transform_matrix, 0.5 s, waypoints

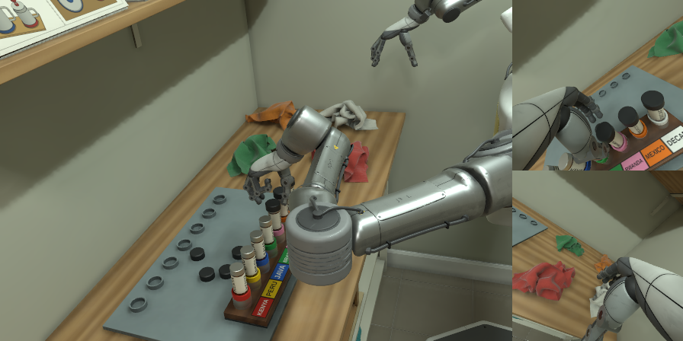R 471 -399 1102, 0 0 -100, 100 0 0, 104, tips 9 -10 133, 25 112 135, 7 113 135, -11 113 131. L 588 238 962, 0 0 -100, -99 -14 0, 47, tips 14 -20 134, 26 -82 135, 7 -83 135, -11 -45 63. Base. Camera 64 1085 1602, 48 -73 -49, -86 -49 -12
right matrix: 0.000 1.000 -0.002 0.471 1.000 0.000 0.002 -0.399 0.002 -0.002 -1.000 1.102; gripper: 0.104; thumb: 0.009 -0.010 0.133; index: 0.025 0.112 0.135; middle: 0.007 0.113 0.135; ring: -0.011 0.113 0.131
left matrix: 0.141 -0.990 0.001 0.588 -0.990 -0.141 -0.001 0.238 0.001 -0.001 -1.000 0.962; gripper: 0.047; thumb: 0.014 -0.020 0.134; index: 0.026 -0.082 0.135; middle: 0.007 -0.083 0.135; ring: -0.011 -0.045 0.063
base: 0.000 0.000 0.000

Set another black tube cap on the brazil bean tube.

right matrix: 0.000 1.000 -0.001 0.471 1.000 0.000 0.001 -0.399 0.001 -0.001 -1.000 1.102
left matrix: 0.189 -0.982 -0.003 0.639 -0.982 -0.189 -0.001 0.284 0.000 0.003 -1.000 0.958; gripper: 0.052; thumb: 0.013 -0.017 0.134; index: 0.025 -0.085 0.135; middle: 0.007 -0.085 0.135; ring: -0.011 -0.044 0.070
